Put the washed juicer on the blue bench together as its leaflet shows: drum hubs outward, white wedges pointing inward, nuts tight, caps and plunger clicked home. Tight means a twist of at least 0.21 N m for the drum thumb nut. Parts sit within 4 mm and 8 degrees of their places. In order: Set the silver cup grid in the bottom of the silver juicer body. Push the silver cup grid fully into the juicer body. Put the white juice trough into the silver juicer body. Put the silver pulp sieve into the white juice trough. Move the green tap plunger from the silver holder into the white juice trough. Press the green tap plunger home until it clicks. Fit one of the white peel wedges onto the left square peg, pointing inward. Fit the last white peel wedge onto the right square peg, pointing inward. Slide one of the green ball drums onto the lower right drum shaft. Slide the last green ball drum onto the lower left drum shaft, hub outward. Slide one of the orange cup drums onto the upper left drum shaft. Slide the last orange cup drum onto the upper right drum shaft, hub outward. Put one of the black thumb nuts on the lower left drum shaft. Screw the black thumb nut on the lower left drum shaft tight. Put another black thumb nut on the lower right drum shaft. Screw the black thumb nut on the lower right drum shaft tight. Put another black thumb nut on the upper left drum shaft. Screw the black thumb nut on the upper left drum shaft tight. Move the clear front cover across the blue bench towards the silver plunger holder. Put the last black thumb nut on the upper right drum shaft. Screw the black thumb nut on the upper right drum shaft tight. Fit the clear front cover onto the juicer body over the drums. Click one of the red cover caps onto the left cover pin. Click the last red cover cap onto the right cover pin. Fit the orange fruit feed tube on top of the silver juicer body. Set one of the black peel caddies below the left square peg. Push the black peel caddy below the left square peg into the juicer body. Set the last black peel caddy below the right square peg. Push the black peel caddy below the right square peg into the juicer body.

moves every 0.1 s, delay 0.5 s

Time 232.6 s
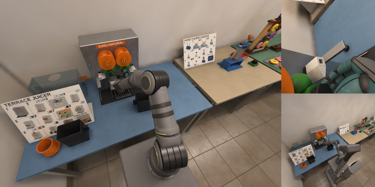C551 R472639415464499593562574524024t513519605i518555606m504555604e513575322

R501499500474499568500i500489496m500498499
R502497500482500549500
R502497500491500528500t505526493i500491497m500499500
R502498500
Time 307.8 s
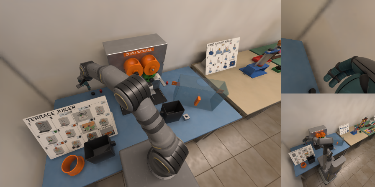C551 R414630367496600502420496559046t513510604i518569605m503568605e494565300

R500530496
hold
hold
hold
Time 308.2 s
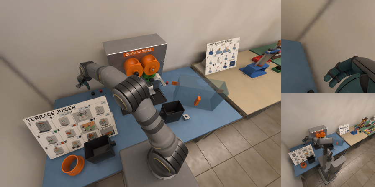C551 R414630367496600503420495559046t513510604i518569605m503568605e493565300

hold
B501500500
B508500500
B522499499
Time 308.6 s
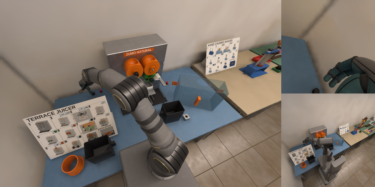C551 R413638366496600503419495558046t513510604i518569605m503568605e492566301

R500501503500500500500 B537499498
B548498497
B555498497
B557498497
B554498497
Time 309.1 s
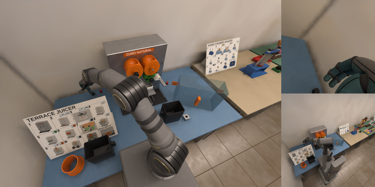C551 R413638366496600503419494558046t513510604i518569605m503568605e492566302

B547498497
B535499498
B520500499
hold
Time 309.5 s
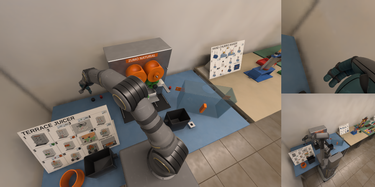C551 R413638366496600503419494558046t513510604i518569605m503568605e492566301

hold
hold
hold
R498522495500499500500
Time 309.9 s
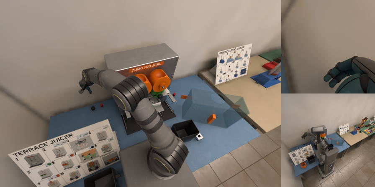C551 R413638366496600503419495558046t513510604i518569605m503568605e493566300

R496544489500498501500
R492562487500497501500
R489568489500496501500
R486569495
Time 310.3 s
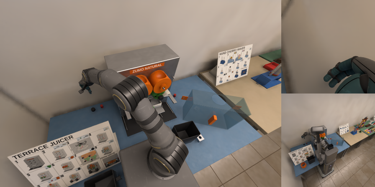C551 R413638366496600503419494558046t513510604i518569605m503568605e492566301

R484569500500497501500
R483564506501498501500
R485557510501498501500
R489539508
